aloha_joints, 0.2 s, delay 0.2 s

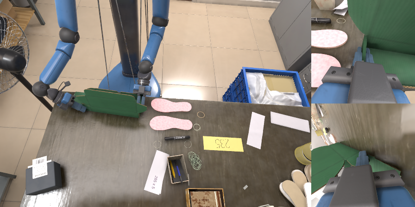R joints 14 16 69 49 -91 -11, 539 -156 26, 11 75 -65, -2 -65 -76, 0. L joints -11 -17 102 -17 -24 18, 510 155 40, 88 -6 -48, -7 -100 -1, 12. Torso joints 659. Base. Camera 980 225 973, -47 1 -88, -6 100 5
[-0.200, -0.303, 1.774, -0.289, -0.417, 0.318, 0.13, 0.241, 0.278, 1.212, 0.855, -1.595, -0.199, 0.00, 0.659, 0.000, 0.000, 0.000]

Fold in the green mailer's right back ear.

[-0.196, -0.301, 1.757, -0.312, -0.392, 0.330, 0.08, 0.200, 0.007, 1.577, 0.823, -1.401, -0.107, 0.00, 0.658, 0.000, 0.000, 0.000]
